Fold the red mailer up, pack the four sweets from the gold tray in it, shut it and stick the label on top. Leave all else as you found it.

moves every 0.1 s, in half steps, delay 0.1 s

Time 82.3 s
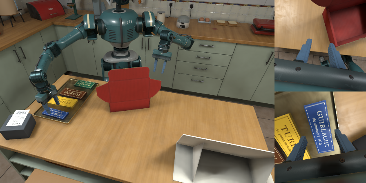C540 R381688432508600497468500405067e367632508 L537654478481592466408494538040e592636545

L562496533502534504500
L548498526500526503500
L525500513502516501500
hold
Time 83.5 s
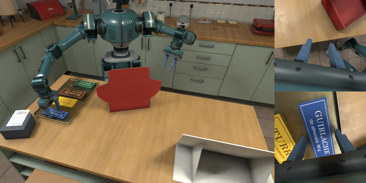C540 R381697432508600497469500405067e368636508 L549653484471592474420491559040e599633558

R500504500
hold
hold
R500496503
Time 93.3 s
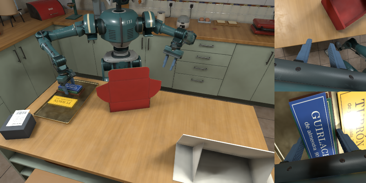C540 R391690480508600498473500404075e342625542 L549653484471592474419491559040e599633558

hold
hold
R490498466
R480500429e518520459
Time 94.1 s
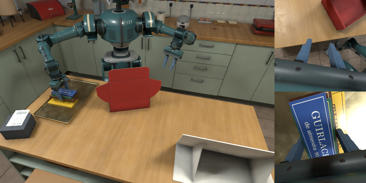C540 R385691464509600498474501404075e347630532 L549653484471592474419491559040e599634558

R496520485
R500512497500498500512
hold
R500500500
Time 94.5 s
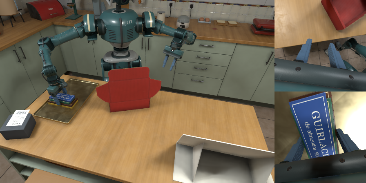C540 R384695458509600498474500403075e350632528 L549653484471592474419491559040e599634558

hold
R500502500
R500510500
R500518500
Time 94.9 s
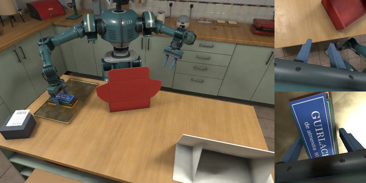C540 R384695458509600498475500403087e350632528 L549653484471592474419491559040e599634558

R500516500
R500510500499500502479
hold
hold
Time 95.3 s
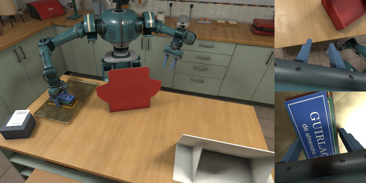C540 R384698458508600498475500403082e350633528 L549653484471592474419491559040e599634558

hold
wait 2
R502498501
R509476502
R522454501501498498500
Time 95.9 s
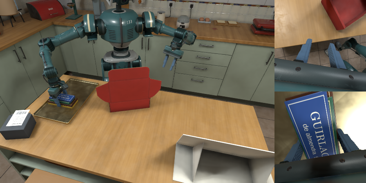C540 R384698458508600497475500403075e350633528 L549653484471592474419491559040e599634558

R549444494498494499500
R575450493500490500500
R599456493500488500500
R615458492498486499500e542502446
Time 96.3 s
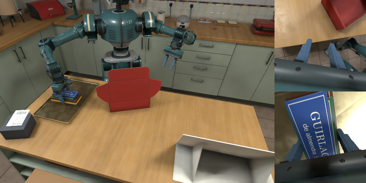C540 R394689458508600498479500402075e352633524 L549653484471592474419491559040e599634558

R619458493498484499500
R619458493500484500500
R619460493500486500500
R619460493500486500500
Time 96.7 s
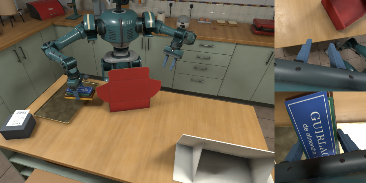C540 R419680457508600499489500401075e363634512 L549653484471592474419491559040e599634558

R621466497501484498500
R623474501500484497500
R624486507498486499500
R625492510498486499500e593494461
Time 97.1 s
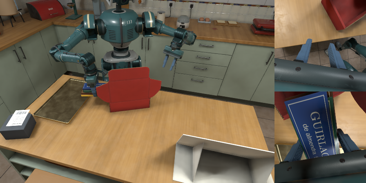C540 R445674456509600500501500400075e381635500 L549653484471592474419491559040e599634558

R623496511500484500500e595490468
R619496510500486500500
R611500512498488499500
R596502511498490499500
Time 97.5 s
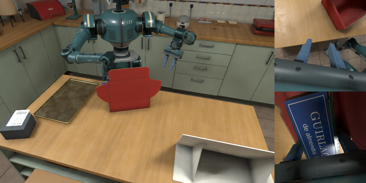C540 R471674458508600501512500401075e402633492 L549653484471592474419491559040e599634558

R575506510
R554508507
R529506504
hold
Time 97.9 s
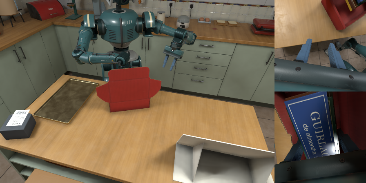C540 R489676460508600501516500401075e417633491 L549653484471592474419491559040e599634558

R499496502
hold
hold
hold
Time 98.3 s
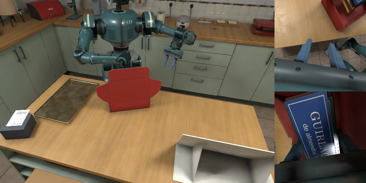C540 R490676460509600501516500401075e418634491 L549653484471592474419491559040e599634558

R500526500
R500558500
R499576502
R498572499
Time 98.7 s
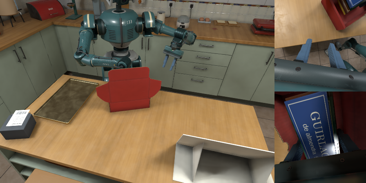C540 R490685460509600501516500401075e418637492 L549653484471592474419491559040e599634558

R499560502
R499544502
R500524500
R500512500500498500512
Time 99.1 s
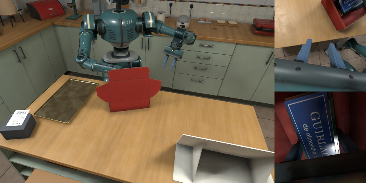C540 R490697460509600501516500401075e418644494 L549653484471592474419491559040e599634558

hold
hold
R500502500
R500496500e497492498
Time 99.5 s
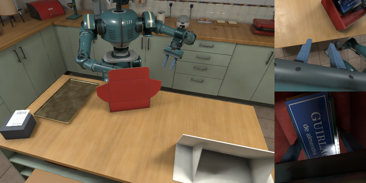C540 R490698460509600501517500401087e419644495 L549653484471592474419491559040e599634558

R500468500e496478492
R498434499
R496406499
R484394498501502498460 L498498496500502500500
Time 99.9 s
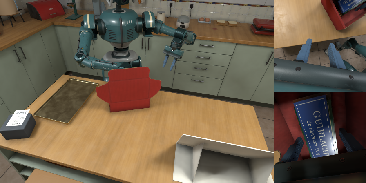C540 R490689460509600501517500401087e418640493 L549653484471592474419491559040e599634558

R462400494503502490460 L493492480495516504500
R437414491504500481460 L485484459491534506500
R414424489505500474468 L480480446487544508500
R399426485507500470500 L479478440487548508500
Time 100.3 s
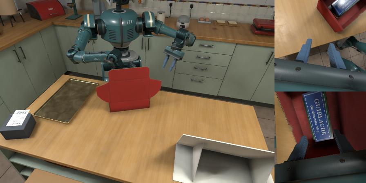C540 R480668459519598503516499401058e408633492 L547651478463590476431491572040e597634554

R395428480508500469500 L479476440486550509500
R397430471505500469500e410490528 L478478439486550509500
R402436455505500469500e433486523 L481480439486550509500
R412444438505500469500e461480513 L483484438487548508500
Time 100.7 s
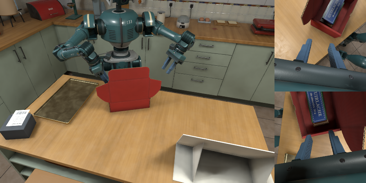C540 R457652454541591506516499401040e386632497 L542646465449585484463495593040e589635540

R432458427505500474500 L488492439489534505500
R454472427503500480500 L490500443493518502500
R483490435503500490500 L496504452
R500502446 L500506460
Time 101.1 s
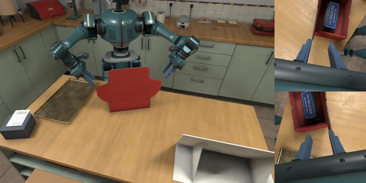C540 R444644438557582509516500401040e383628497 L540645453443582491484500599040e578630527

R506506468 L501506478
R505504489499500502500
R501502498 L500500500
hold
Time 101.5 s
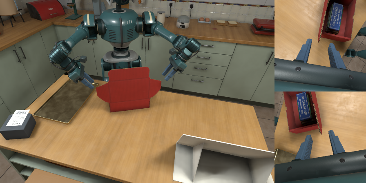C540 R444644433557582509516500401040e390625494 L540645449443582491484500599040e574628524

R504506501500500500494 L498504499500500500494
R518522506 L487520498
R529538511500500500485 L472540497500500500485
R533546509 L466548495
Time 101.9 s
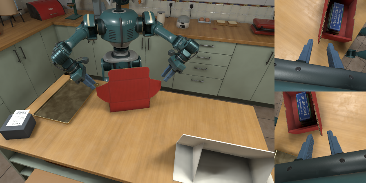C540 R447647433557582509516500401030e390626494 L538648448443582491484500599030e574629524

R531544505500500500490 L469544495500500500490
R524536505 L476532495
R515524503500500500484 L484522498500500500484
R507510500 L491512498
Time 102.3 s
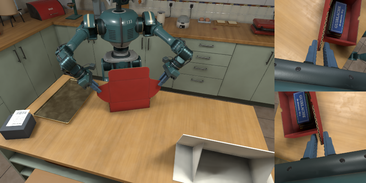C540 R452655435557582509516500401015e391632495 L532656447443582491484500599016e572634524

R503502500 L497504500
hold
R502500501500504500500 L499502502500496500500
R501502508499524502500 L497502508500476500500e527514525
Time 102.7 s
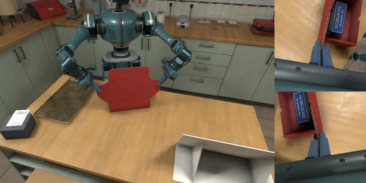C540 R453657435557582509516500401002e391632495 L531658448443582491484500599002e572635524

R501502518499546502500 L494500518500454500500e547524547
R504502528499566502500 L488500526500434500500
R508502533500578500500e432516539 L483500530502422501500
R514502535500582500500 L477502528503418500500
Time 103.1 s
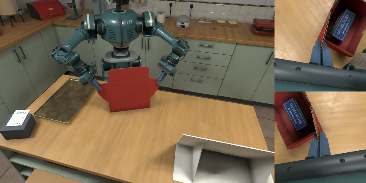C540 R453657439556582487478499403002e380637501 L529658452451582469448501585002e580640532

R518502533502584501500 L472502524503418500500
R525500531502582501500 L469502519503418500500
R528502526500580500500 L467504515502418501500
R532502524497578500500 L465506511499422502500
